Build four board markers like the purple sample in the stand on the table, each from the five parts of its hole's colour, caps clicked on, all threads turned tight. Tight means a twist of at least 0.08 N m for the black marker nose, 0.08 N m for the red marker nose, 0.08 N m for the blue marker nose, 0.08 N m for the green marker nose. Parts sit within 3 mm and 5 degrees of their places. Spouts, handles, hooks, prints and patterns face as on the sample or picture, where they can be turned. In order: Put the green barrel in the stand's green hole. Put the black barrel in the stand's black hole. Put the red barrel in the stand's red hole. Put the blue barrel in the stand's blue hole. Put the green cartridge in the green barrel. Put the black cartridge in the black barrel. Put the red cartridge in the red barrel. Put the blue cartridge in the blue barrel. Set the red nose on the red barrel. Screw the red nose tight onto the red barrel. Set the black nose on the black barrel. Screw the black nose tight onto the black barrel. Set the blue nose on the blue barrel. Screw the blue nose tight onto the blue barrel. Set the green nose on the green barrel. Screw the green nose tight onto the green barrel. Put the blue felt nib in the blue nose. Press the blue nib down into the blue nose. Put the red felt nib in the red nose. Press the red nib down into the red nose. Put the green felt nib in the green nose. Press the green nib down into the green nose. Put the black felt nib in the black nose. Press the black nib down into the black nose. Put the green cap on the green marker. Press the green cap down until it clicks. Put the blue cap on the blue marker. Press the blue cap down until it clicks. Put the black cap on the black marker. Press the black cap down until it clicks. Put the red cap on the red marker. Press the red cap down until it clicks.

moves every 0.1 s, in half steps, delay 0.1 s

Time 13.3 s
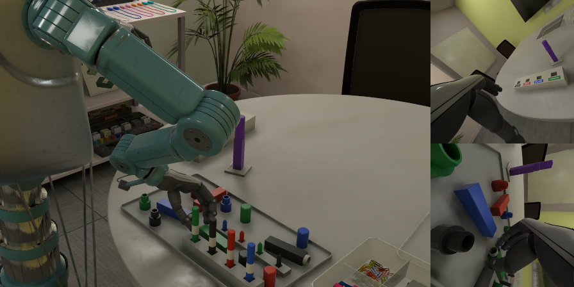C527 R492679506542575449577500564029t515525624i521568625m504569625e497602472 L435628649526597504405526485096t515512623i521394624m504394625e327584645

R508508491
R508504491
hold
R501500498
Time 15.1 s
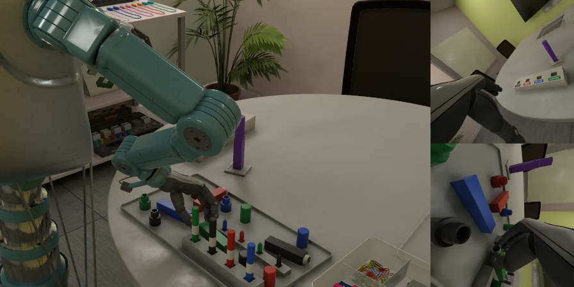C527 R494675505541577451578499563020t516530624i521564625m504564625e498599469 L435628649526597504405526485096t515512623i521394624m504394625e327584645

R511418551532520501500e515468495
R513420578541526502500e517478515
R516430597548530501500e512494531
R514444604553532502500e507508539
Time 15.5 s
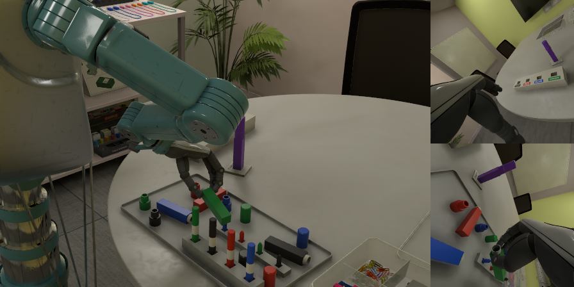C527 R496659521533589468588484545019t516530624i521564625m504564625e501594471 L435628649526597504405526485096t515512623i521394624m504394625e327584645

R509456604556534501500e501516548
R506464602557534502500
R500470600557534502500
R493476599558536500500
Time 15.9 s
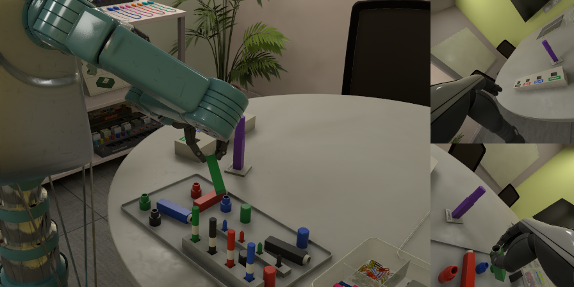C527 R497651544527596500596473512019t515530624i521564625m504564625e500599481 L435628649526597504405526485096t515512623i521394624m504394625e327584645

R489480599558536500500e476542565
R481484601557534502500
R476488605557534502500e446562565
R470492606558534500500e432566569
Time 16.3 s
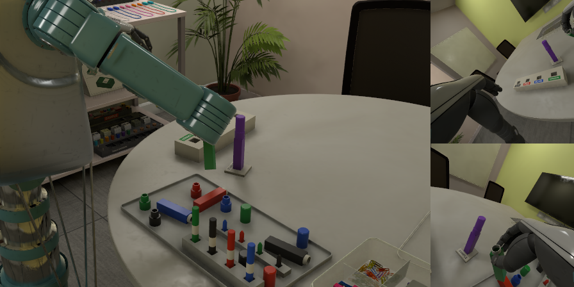C527 R494647568530590533594478475019t515530624i521564625m504564625e492610496 L435628649526597504405526485096t515512623i521394624m504394625e327584645

R467494608556532501500e419562575
R463498614551530501500e401560578
R466504606544526501500t499510497m500496498e397550573
R471510590535520500500e410532562
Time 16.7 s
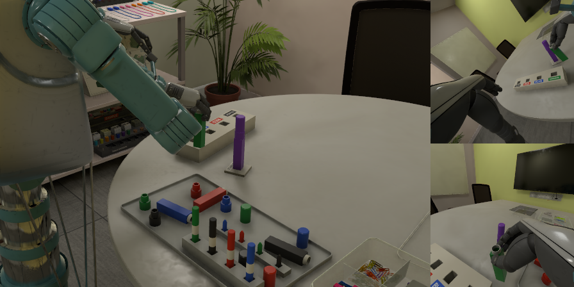C527 R487646592539573555585493448019t515530624i521564625m504564625e473622512 L435628649526597504405526485096t515512623i521394624m504394625e327584645

R481516566524514498500
R491520541514508499500
R496518521507502500500
hold
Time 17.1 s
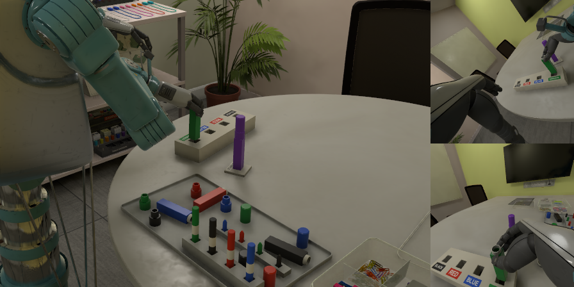C527 R485650602544566561581500442020t514530624i521564625m504564625e463624519 L435628649526597504405526485096t515512623i521394624m504394625e327584645

hold
hold
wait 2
R499502502501502498500
R497502501502506497500
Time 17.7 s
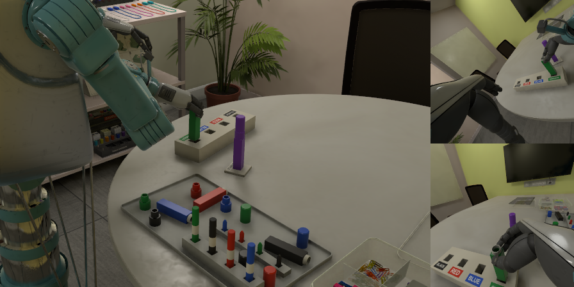C527 R485650602544566561581500442020t514530624i521564625m504564625e463624519 L435628649526597504405526485096t515512623i521394624m504394625e327584645

R496504502502506497500e478506505
R499506502e477510500
R500508500
R500510500
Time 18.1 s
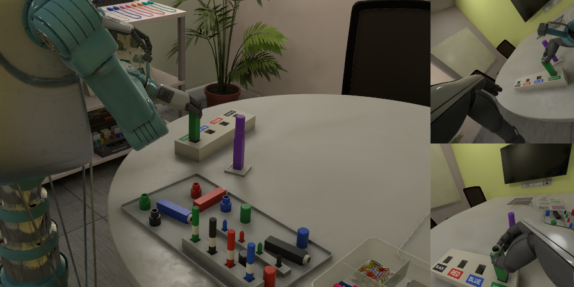C527 R485651602547564561580499439020t514530624i521564625m504564625e459625520 L435628649526597504405526485096t515512623i521394624m504394625e327584645

R500510500t501510497
R500510500
R500510500
R500510500
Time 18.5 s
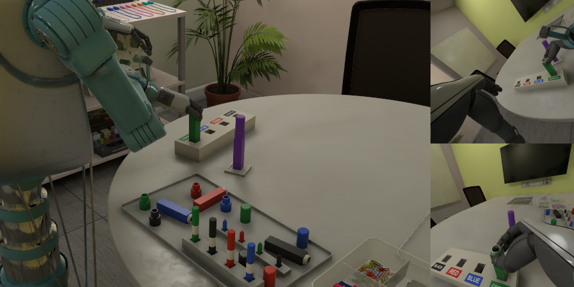C527 R485653603547564561580499439020t514530624i521564625m504564625e459626520 L435628649526597504405526485096t515512623i521394624m504394625e327584645

R500510500
R500510500e503498502
R500510500e505496503
R500510500e503498502
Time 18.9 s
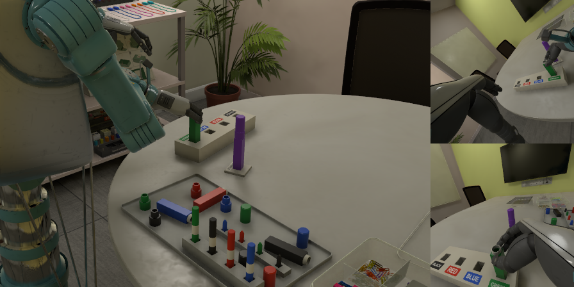C527 R485655603547564561580499439020t514530624i521564625m504564625e459625520 L435628649526597504405526485096t515512623i521394624m504394625e327584645

R500510500
R500512500
R500512500
R500510500
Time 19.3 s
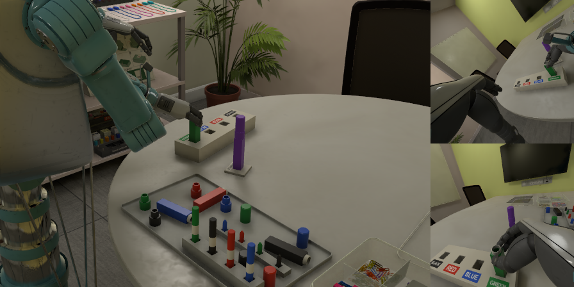C527 R485658603547564561580499439020t514530624i521564625m504564625e459626520 L435628649526597504405526485096t515512623i521394624m504394625e327584645

R499510502
R499510502e502496504
R498510499e507496504
R501510498
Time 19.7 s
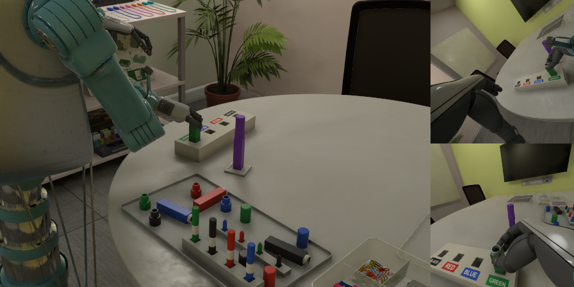C527 R484660603547564561580499439020t514530624i521564625m504564625e459625520 L435628649526596504405526485096t515512623i521394624m504394625e327584645

R500510500
hold
R500500500
hold
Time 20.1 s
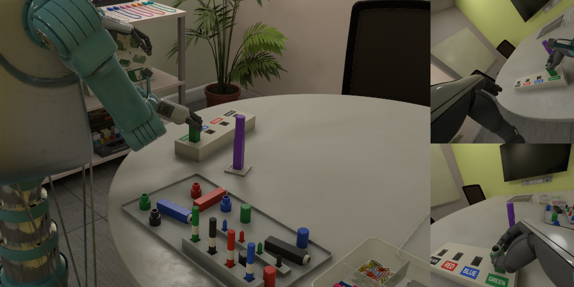C527 R484661603547564561580499440020t515530624i521564625m504564625e459625520 L435628649526596504405526485096t515512623i521394624m504394625e327584645

hold
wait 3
R500500500
Re478510494
Re458520488
